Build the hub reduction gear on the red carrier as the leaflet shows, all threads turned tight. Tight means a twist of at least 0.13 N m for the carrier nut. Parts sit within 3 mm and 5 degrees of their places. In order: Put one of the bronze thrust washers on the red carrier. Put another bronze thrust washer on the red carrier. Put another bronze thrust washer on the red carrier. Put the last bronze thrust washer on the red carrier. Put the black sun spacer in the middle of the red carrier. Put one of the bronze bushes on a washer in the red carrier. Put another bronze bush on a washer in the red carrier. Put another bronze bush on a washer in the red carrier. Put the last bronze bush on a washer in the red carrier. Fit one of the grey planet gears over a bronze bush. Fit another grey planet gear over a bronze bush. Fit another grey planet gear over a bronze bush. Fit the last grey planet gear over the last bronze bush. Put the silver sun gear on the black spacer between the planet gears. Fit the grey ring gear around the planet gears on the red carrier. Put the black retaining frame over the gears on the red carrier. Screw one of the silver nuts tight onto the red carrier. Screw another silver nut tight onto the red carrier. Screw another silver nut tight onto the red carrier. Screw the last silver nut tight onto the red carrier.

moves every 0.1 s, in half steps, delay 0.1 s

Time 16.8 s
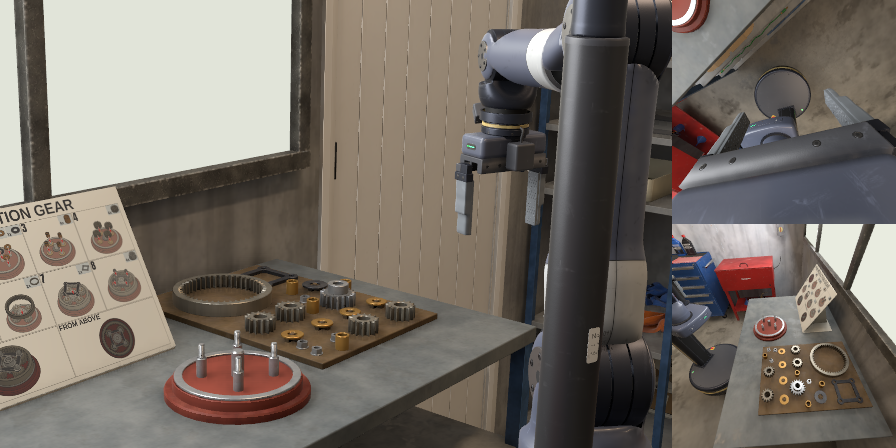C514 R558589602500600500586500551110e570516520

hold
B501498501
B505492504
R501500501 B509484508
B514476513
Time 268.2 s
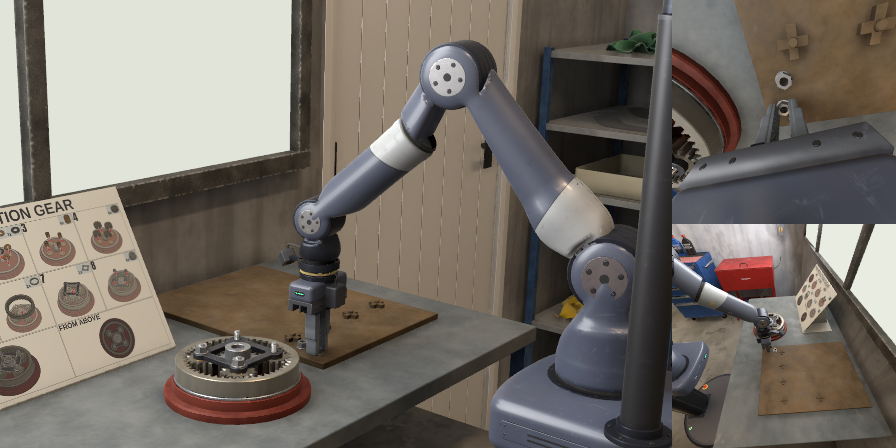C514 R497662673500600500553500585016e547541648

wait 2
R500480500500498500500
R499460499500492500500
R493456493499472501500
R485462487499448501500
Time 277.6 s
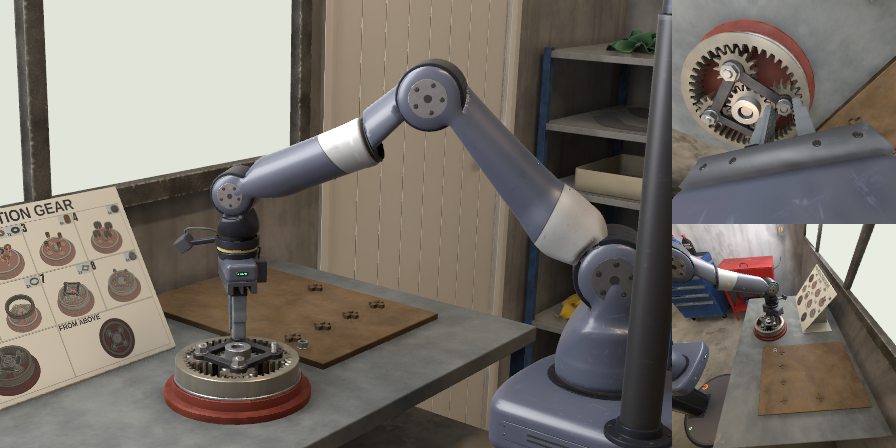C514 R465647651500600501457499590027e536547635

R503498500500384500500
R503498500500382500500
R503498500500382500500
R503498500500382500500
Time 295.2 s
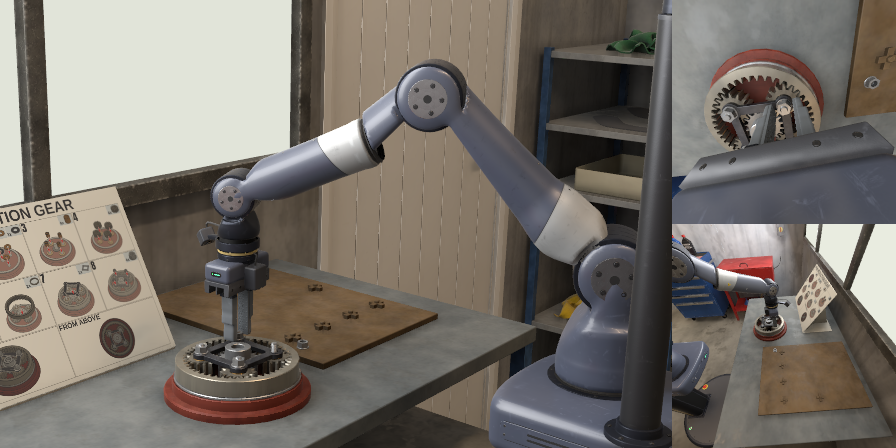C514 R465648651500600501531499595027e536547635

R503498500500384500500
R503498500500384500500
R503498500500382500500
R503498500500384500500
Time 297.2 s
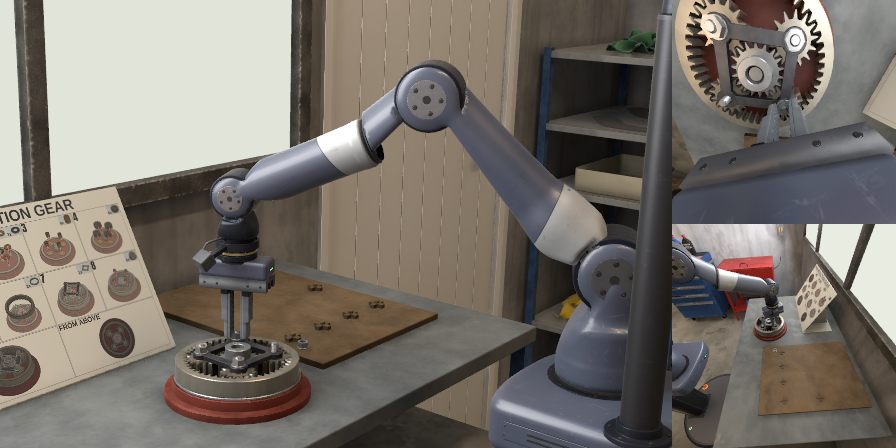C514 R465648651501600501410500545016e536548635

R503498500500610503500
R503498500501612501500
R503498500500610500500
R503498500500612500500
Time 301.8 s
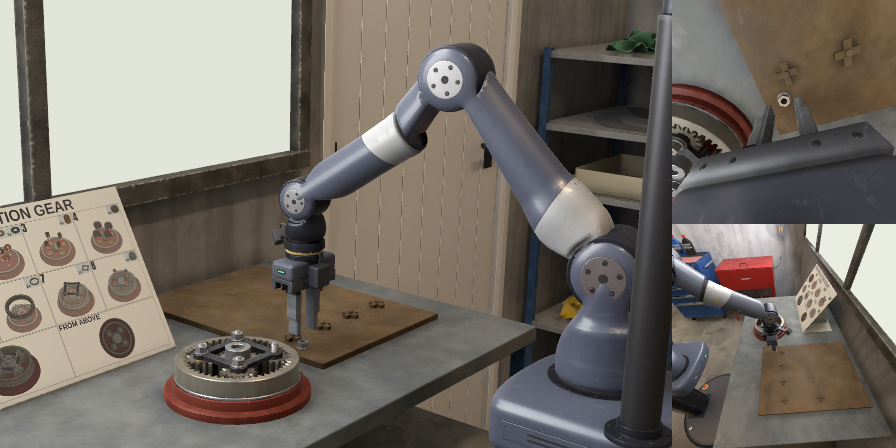C514 R490656680500600500565499576031e546542650

R503530500499502501500
R503530500
R501520501
R503510500
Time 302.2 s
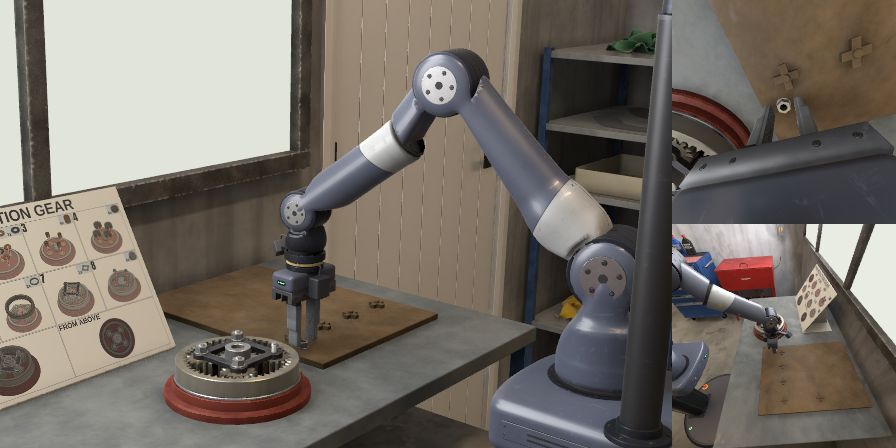C514 R491662680500600500566500575031e544545651

R503502500
hold
R500498500501500501469
hold
hold
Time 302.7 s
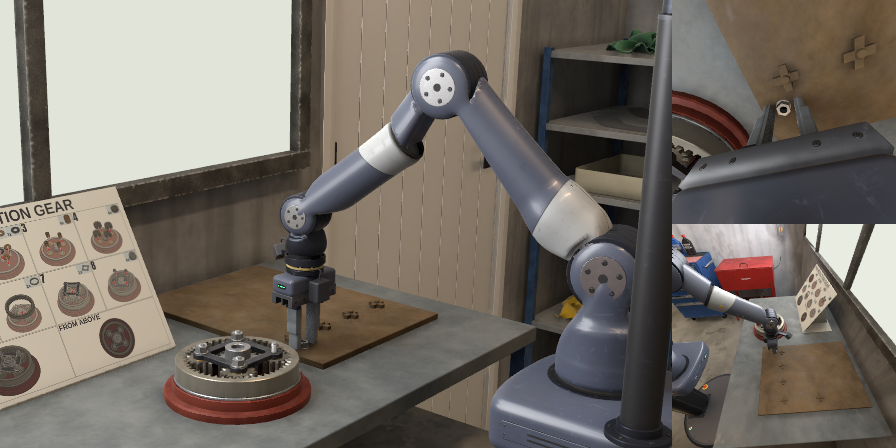C514 R490662680500600500566500575026e544545651

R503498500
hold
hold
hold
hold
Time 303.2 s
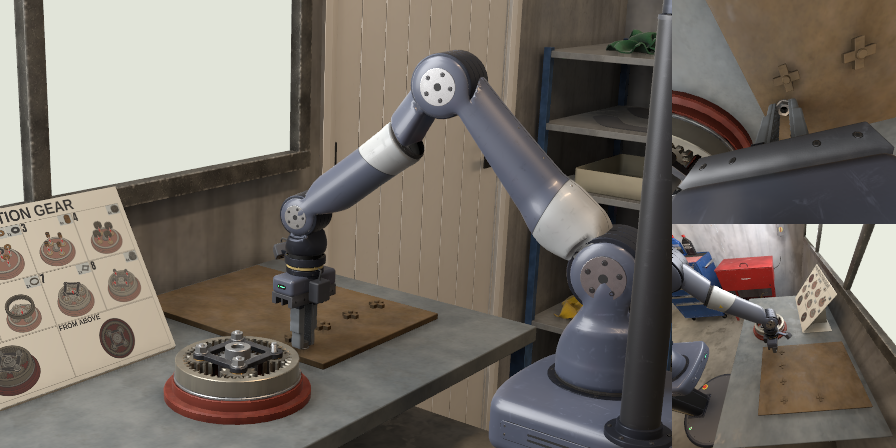C514 R491662680500600500566500575016e544545651

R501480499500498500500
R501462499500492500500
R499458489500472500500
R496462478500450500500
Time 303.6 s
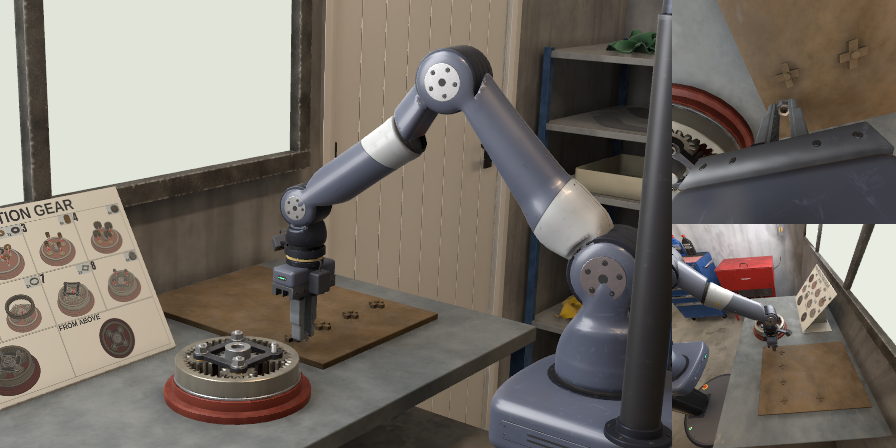C514 R490656679499600500558500581016e546542649

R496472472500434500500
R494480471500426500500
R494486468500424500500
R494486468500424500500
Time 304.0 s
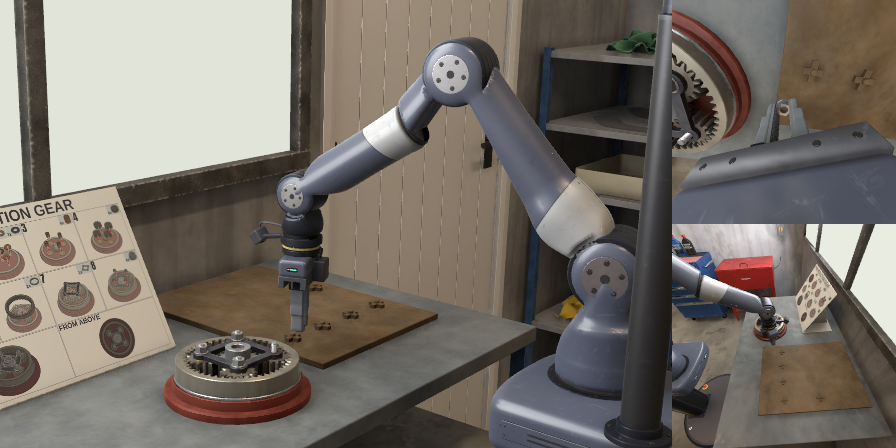C514 R488652672500600500509500600016e548539645

R494484468500424500500
R494484468500424500500
R494486468500424500500
R494486468500422500500
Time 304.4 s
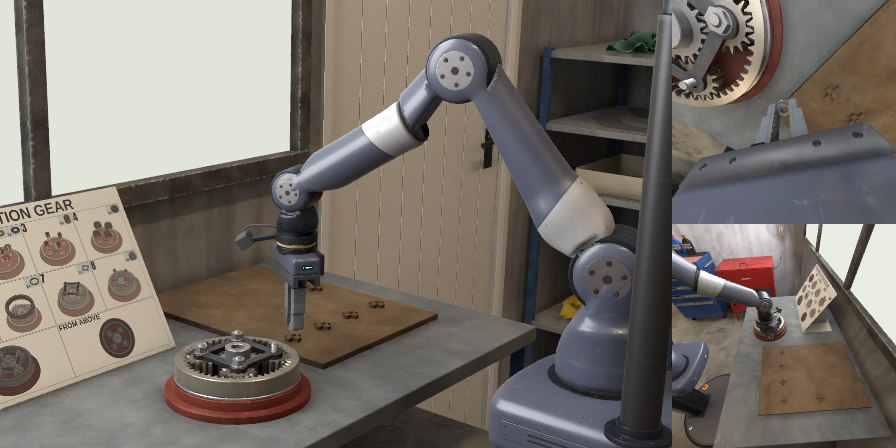C514 R487649665500600500452500588016e548538641

R494486468500424500500
R494484468499424501500
R495484469499424501500
R494486468500424500500
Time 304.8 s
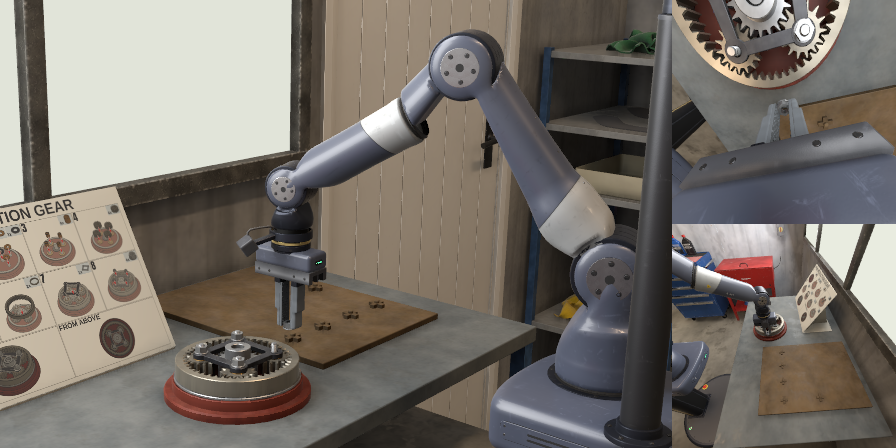C514 R485646658500600499412500547016e549536638

R494486468500424500500
R495484469500424500500
R495484469499424501500
R494486468499424501500
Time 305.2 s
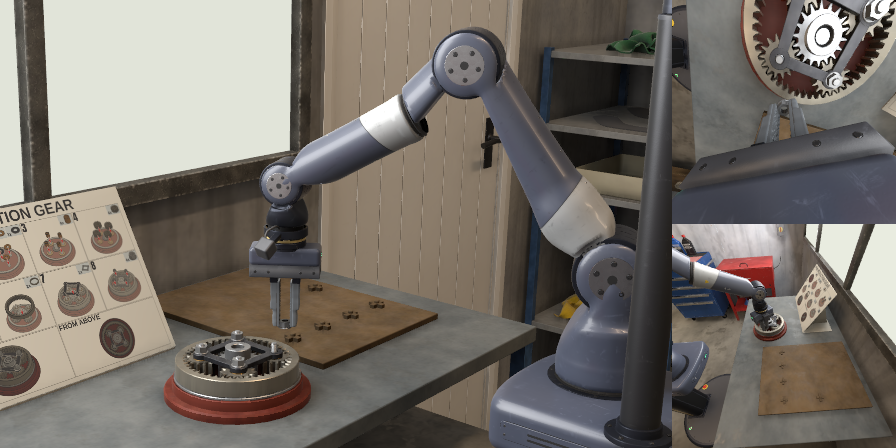C514 R483643651500600499400500490016e549535634

R494486468501422501500
R495486469501422501500
R495484469500424500500
R494486471497424500500
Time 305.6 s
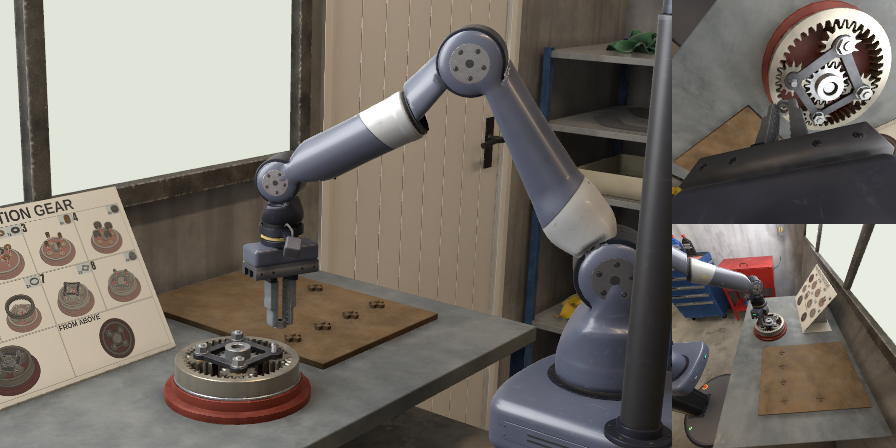C514 R482640644501600500423500437016e550534630

R494490471499424501500
R496496472500432500500
R499510483500458500500
R501524496500482500500
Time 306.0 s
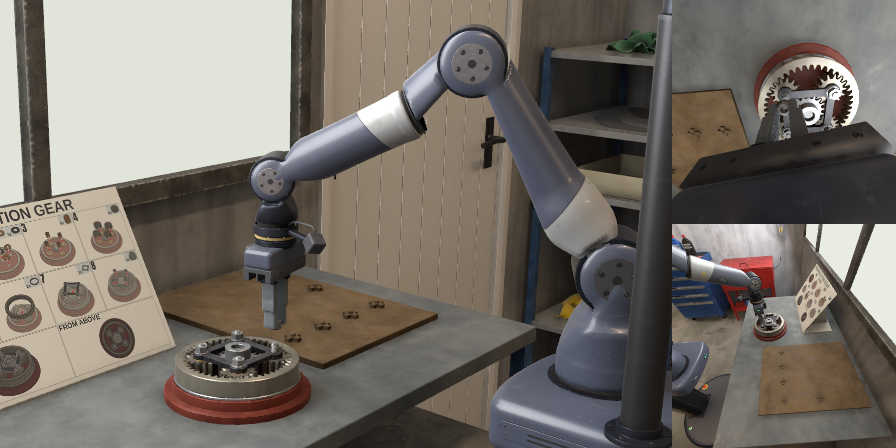C514 R480640639501600500460500408016e549534628

R503518500
R503506500
hold
hold
hold
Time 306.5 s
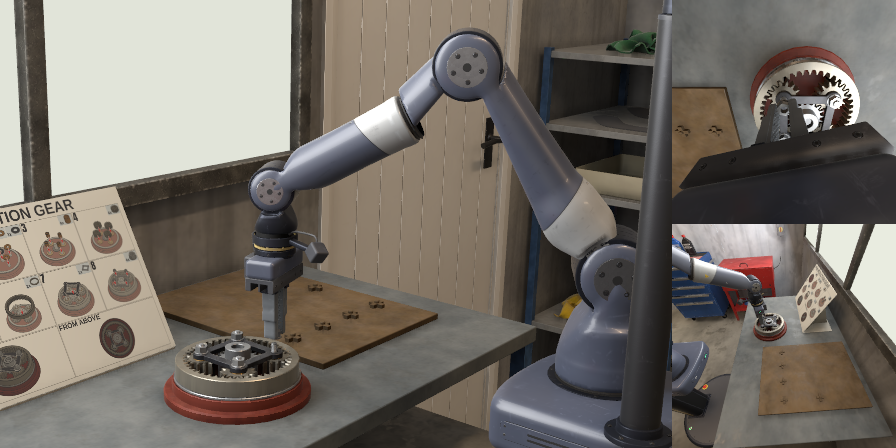C514 R480642638501600500462500407016e548535628

R501510501
R500522500500500503500
R501522501
R501512501501502501500
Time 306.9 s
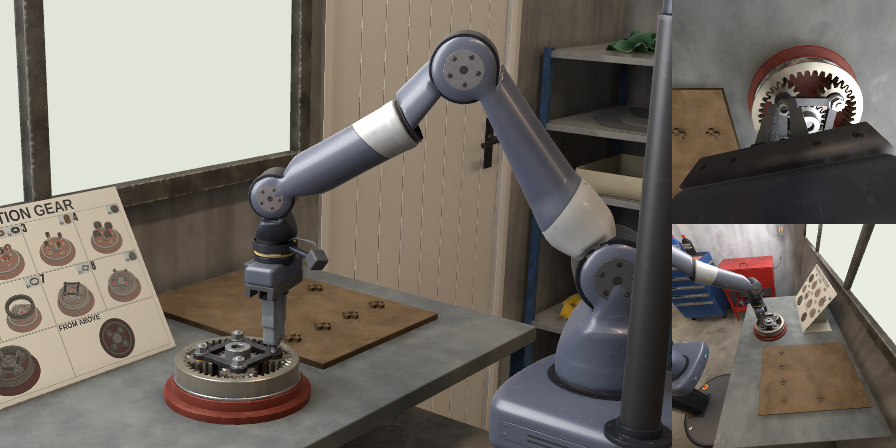C514 R480646638500600500462500407016e546536628

R501506501
R503500500500500500500
hold
hold
R501498501500546500500
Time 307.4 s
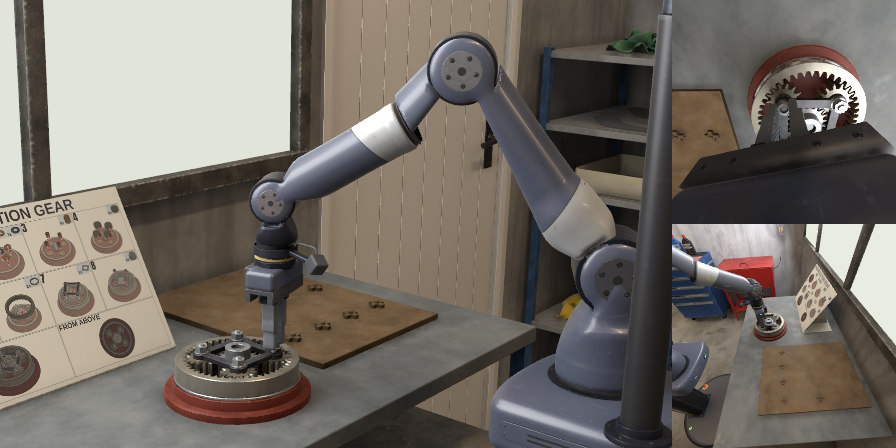C514 R480647639500600500462500408016e546537628

R501496501500594500500
R501496501500608500500
R501496501499610501500
R501496501499610501500
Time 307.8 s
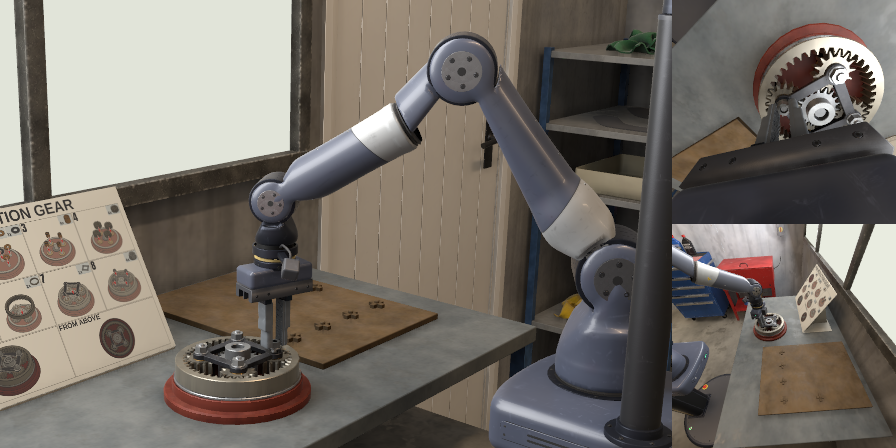C514 R480647639500600500408500460016e546537628

R501496501500610500500
R501496501500608500500
R501496501499610501500
R501496501499610501500
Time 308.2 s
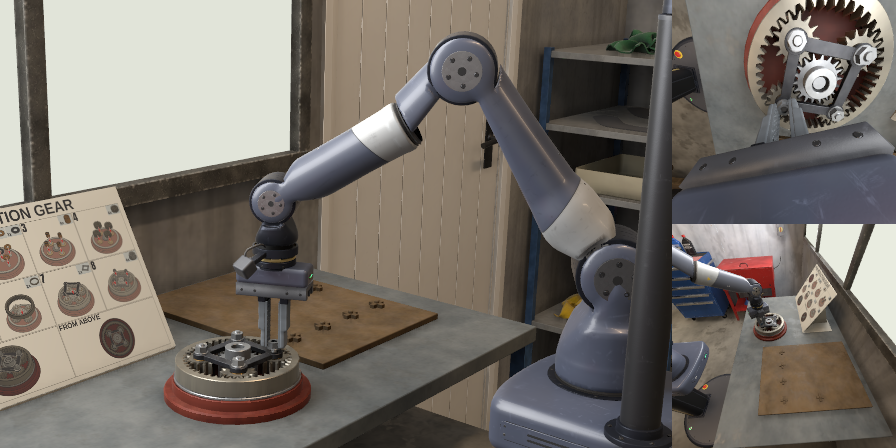C514 R480647639500600500409500541016e546537628

R501496501500610500500
R501496501500608500500
R503496503499610501500
R503496503499608501500
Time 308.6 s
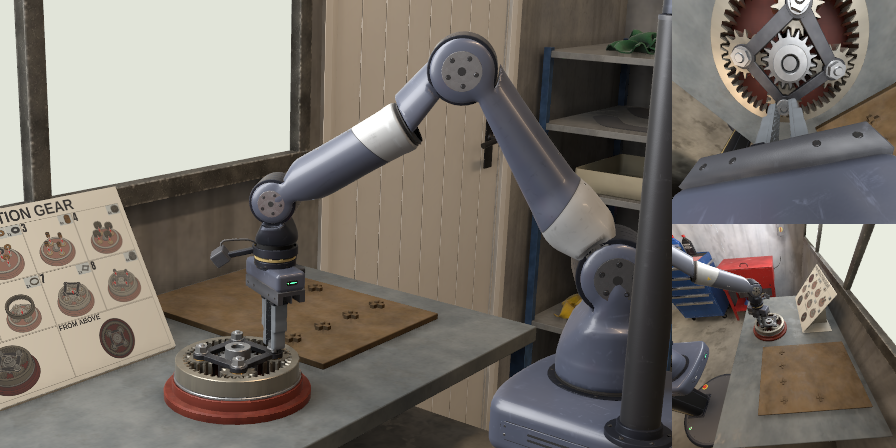C514 R480647639500600500469500595016e546537628

R503496503500610500500
R503496503500608500500
R503496500499608501500
R503496500500610500500
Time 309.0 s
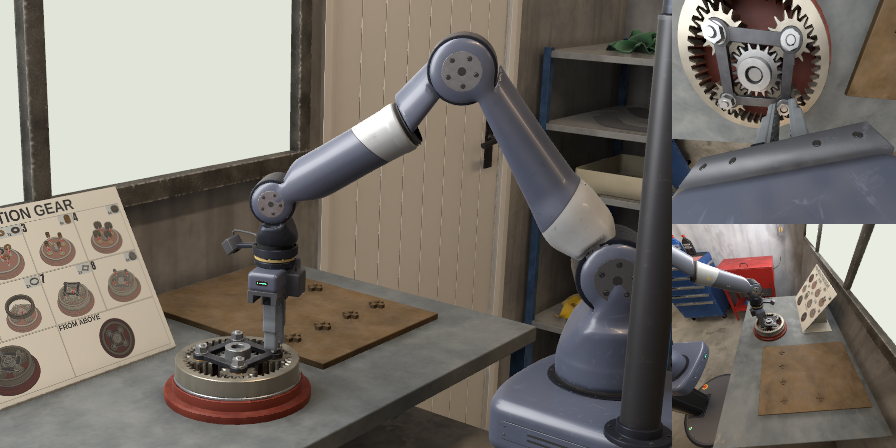C514 R480647639500600501549500587016e546537628

R503496500500610500500
R504496501499610501500
R504496501499610501500
R503496500500610500500
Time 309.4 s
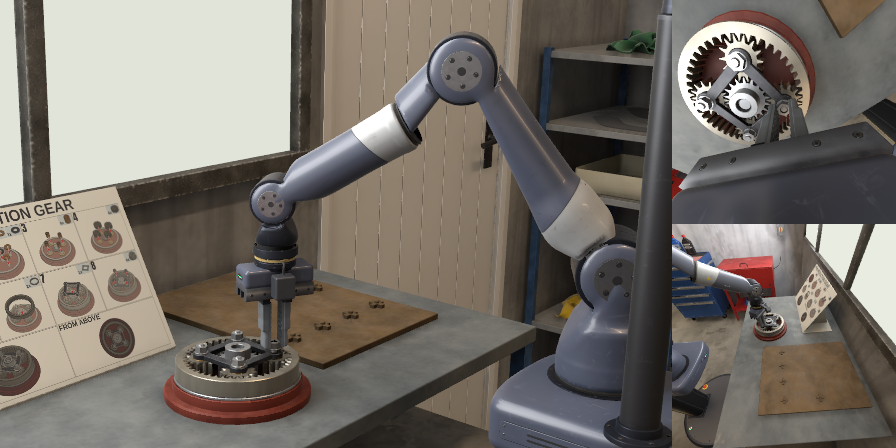C514 R480647639500600501597500522016e546537628

R503496500500610500500
R503496500499608501500
R503496500499608501500
R503496500500610500500
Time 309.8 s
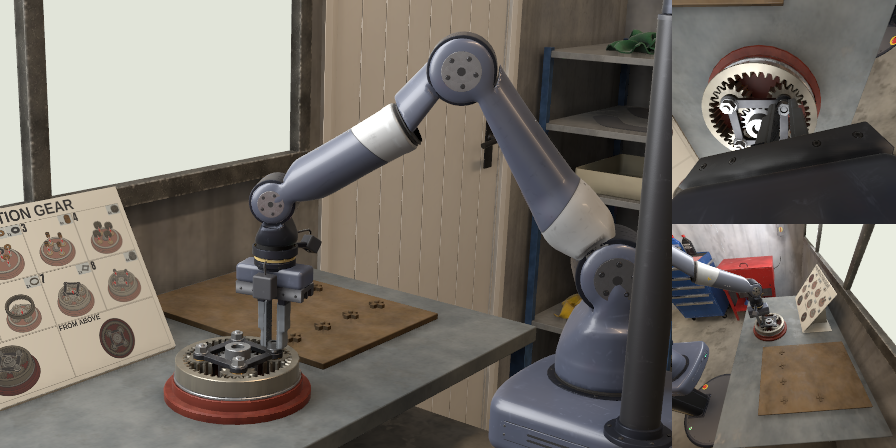C514 R480647639500600501582500443016e546537628

R503496500500610500500
R503496500499610501500
R503496500499600501500
R503496500500564500500
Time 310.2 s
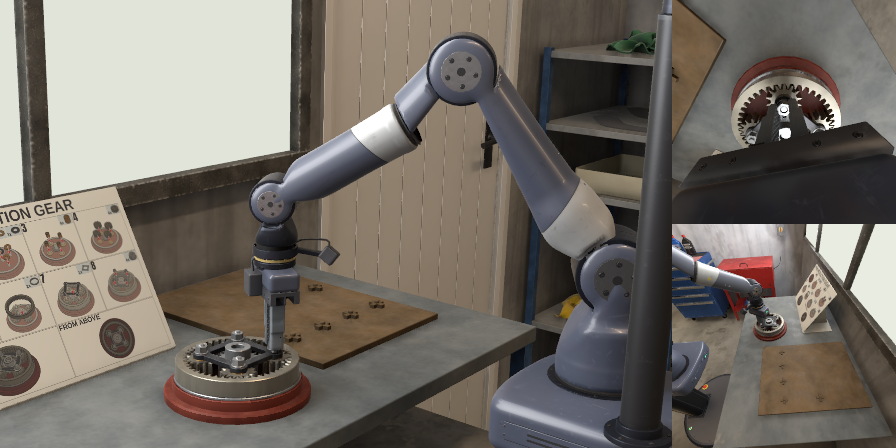C514 R480647639500600500515500401016e546537628

hold
hold
hold
R503498500500490500511
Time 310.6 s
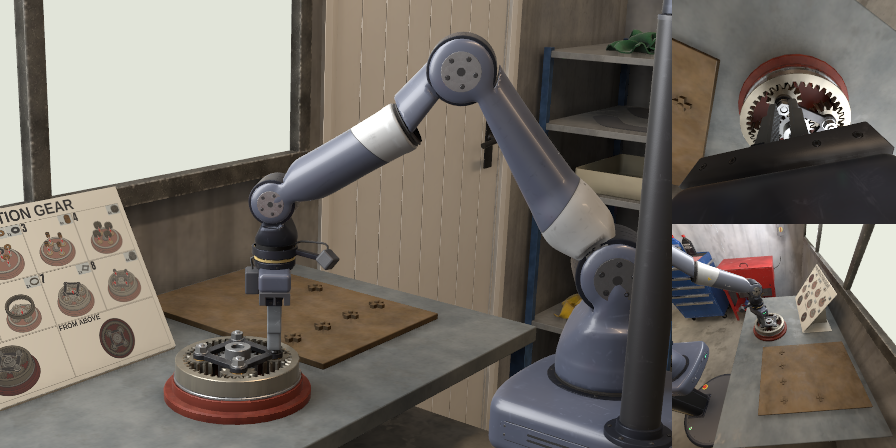C514 R480647639500600500505500400016e546537628

R503498500500478500500
R503500503500458500500
R503500503500438500500
R503500500500412500500
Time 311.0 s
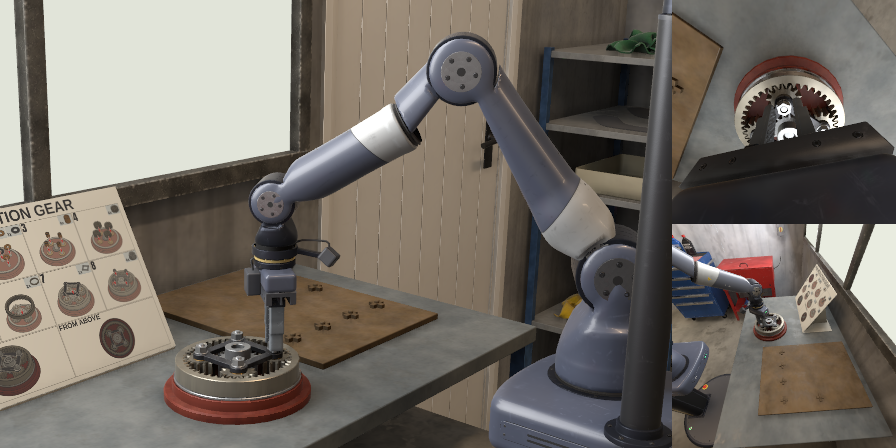C514 R480647639500600501535500406027e546537628

R503498500500392500500
R503498500500386500500
R501498501500384500500
R501498501500384500500
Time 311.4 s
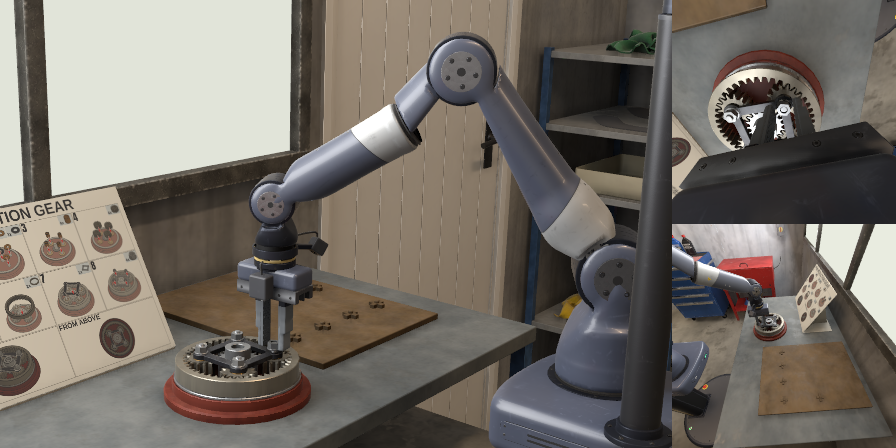C514 R480647639500600501593500464027e546537628

R503498500500382500500
R504498501500384500500
R501498501500384500500
R501498501500382500500
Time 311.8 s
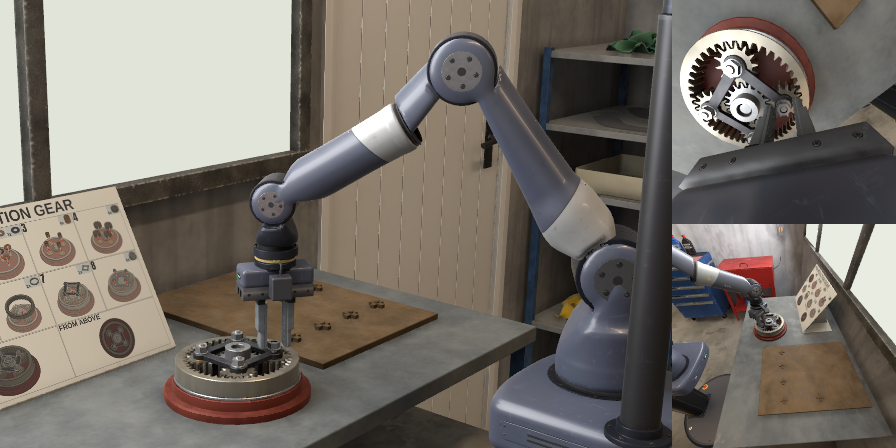C514 R480647639500600501586500551027e546537628

R503500500500386500500
R503498500500384500500
R503498500500382500500
R501498501501384501500
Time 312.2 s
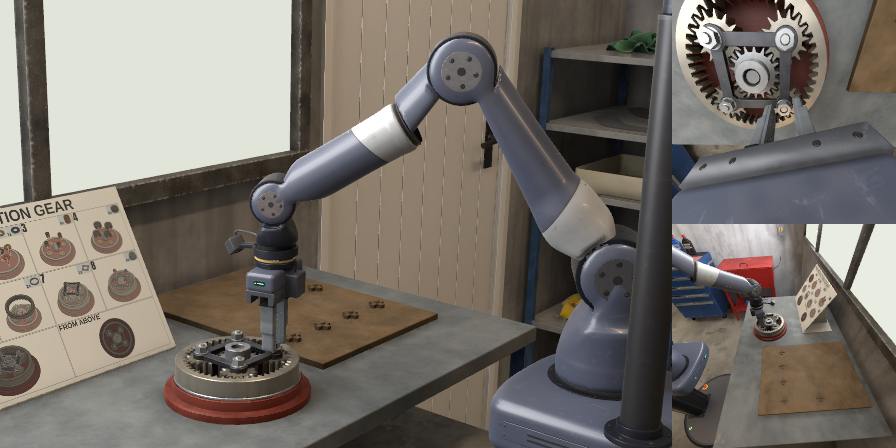C514 R480647639500600500516500599027e546537628

R501498501501384501500
R503498500500384500500
R503498500500384500500
R501500501500382500500
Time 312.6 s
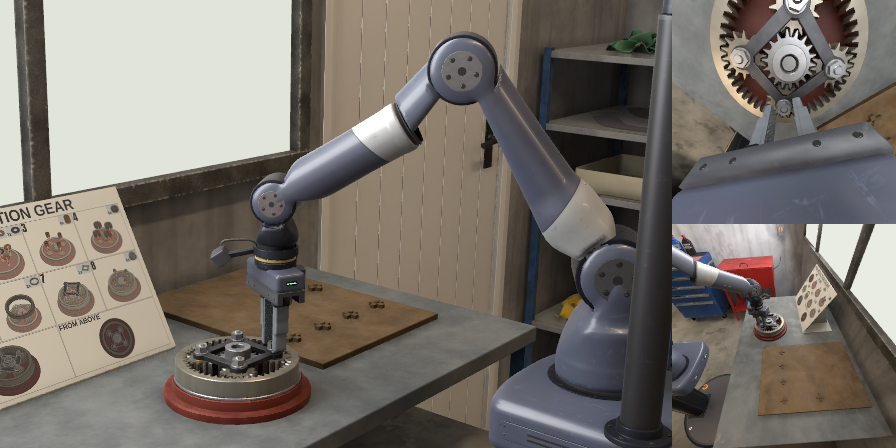C514 R480647639499600500434500575027e546537628

R501498501501382501500
R504498501501382501500
R504498501501382499500
R501498501501382499500
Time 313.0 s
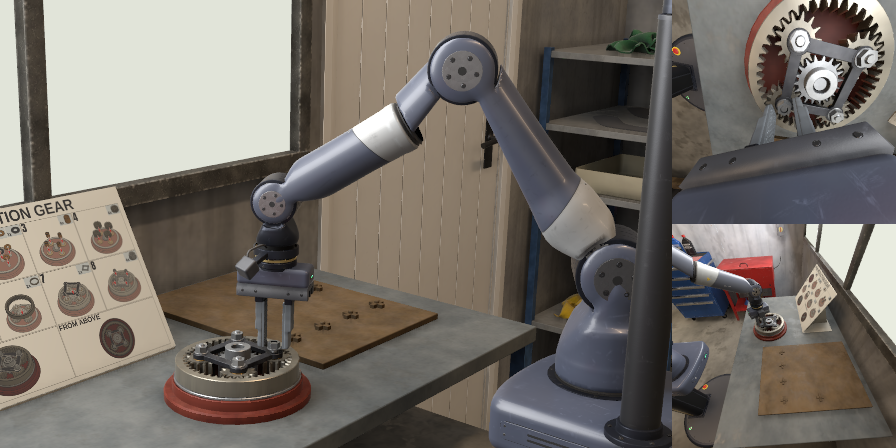C514 R480647639500600500400500495027e546537628

R501498499500392500473
R503498500499432501500
R503500500500476500500
hold
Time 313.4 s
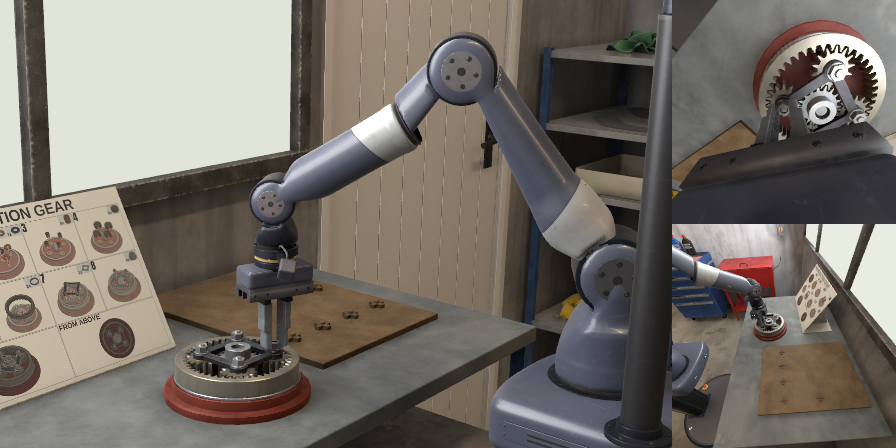C514 R480647638500600500416500446016e546537628

hold
hold
R501500501499550501500
R501500501499598501500
R501500501500616500500
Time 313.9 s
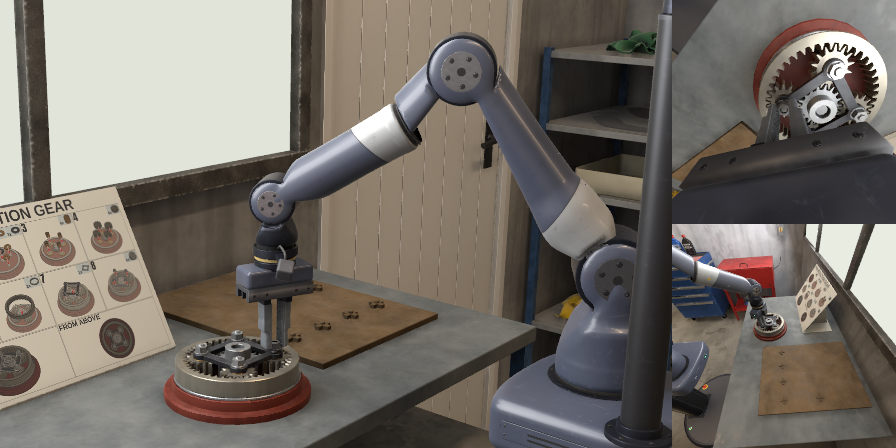C514 R480647638500600500405500470016e546537628

R501500501500614500500
R501500501500614500500
R501500501500616500500
R503500503500614500500
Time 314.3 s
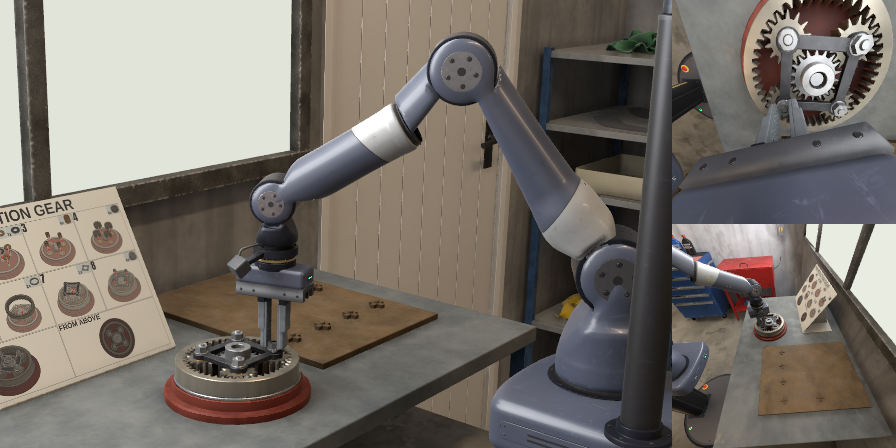C514 R480647638500600500415500553016e546537628

R503500503500616500500
R503500503500616500500
R504500501500616500500
R503500500500616500500
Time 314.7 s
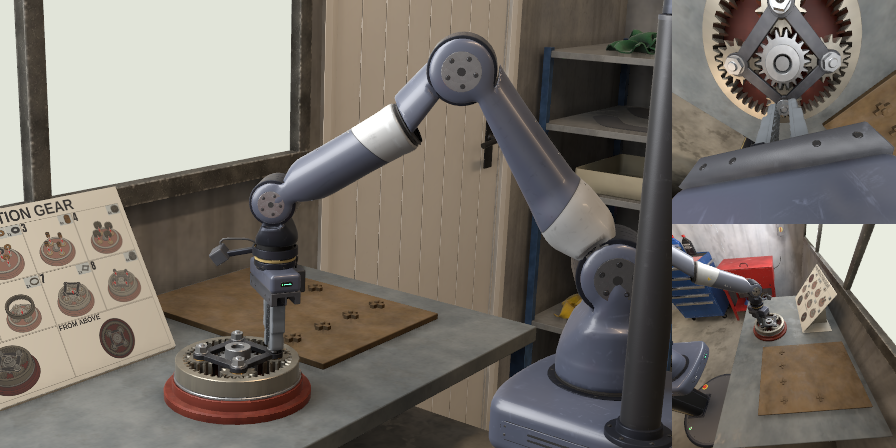C514 R480647639500600501486499599016e546537628

R503500500499614501500
R503500500499612501500
R504500501500612500500
R503500500500614500500
